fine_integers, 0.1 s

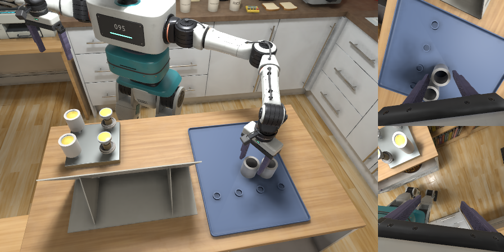R 259 -259 232, 0 0 -100, 0 -100 0, 128. L 362 630 64, 0 0 -100, -48 -88 0, 75. Base. Camera 928 560 837, -63 -20 -75, -35 93 5
25931,-25913,23217,-31406,-4,4,12800,36197,63029,6385,-30415,7825,85,7461,0,0,0

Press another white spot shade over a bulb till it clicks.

25931,-25921,23215,-31405,-3,6,12800,36190,63026,4699,-30420,7824,50,7461,0,2,1
